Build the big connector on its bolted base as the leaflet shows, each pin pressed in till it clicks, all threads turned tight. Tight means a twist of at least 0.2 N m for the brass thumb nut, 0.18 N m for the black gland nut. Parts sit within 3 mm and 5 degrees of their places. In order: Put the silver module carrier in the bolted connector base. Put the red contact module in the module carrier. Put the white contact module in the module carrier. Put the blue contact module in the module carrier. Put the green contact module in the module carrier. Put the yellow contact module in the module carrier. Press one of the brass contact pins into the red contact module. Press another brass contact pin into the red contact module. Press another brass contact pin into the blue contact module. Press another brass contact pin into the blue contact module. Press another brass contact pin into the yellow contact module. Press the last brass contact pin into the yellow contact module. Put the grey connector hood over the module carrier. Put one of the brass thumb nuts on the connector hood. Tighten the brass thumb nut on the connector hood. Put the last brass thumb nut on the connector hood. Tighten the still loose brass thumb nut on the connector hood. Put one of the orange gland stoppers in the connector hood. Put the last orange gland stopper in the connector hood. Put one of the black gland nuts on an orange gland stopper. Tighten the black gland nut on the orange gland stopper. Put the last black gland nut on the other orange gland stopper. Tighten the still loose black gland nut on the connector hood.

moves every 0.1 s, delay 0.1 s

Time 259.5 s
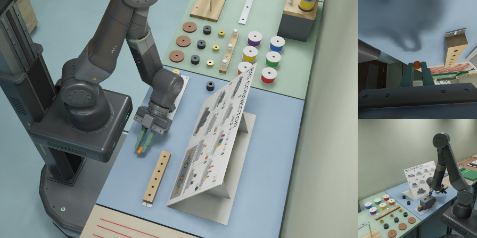C557 R467782417465574443585500447016e462652460

R515469541528500482500
R518467549531500481500
R520468555533501480500
R521472557534501479500
R520479556535500479500
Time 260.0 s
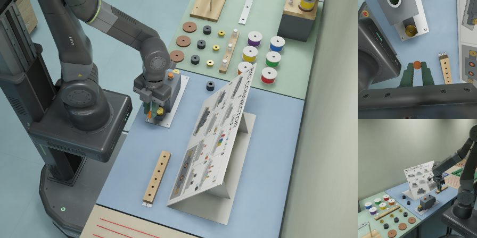C557 R476766443497600494585499447016e412643454

R519486551535500479500
R517496543533500480500
R514505533529500482500
R510511519520501488500
R506512507510501494500
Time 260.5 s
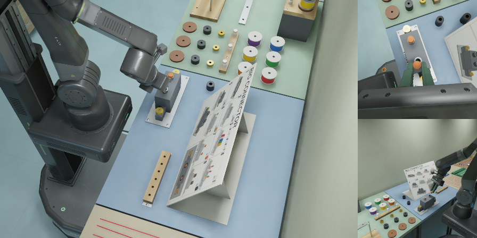C557 R484764464529584545585499447016e409643456

R501509502504501498500
hold
R499501500500500500500
hold
hold
hold
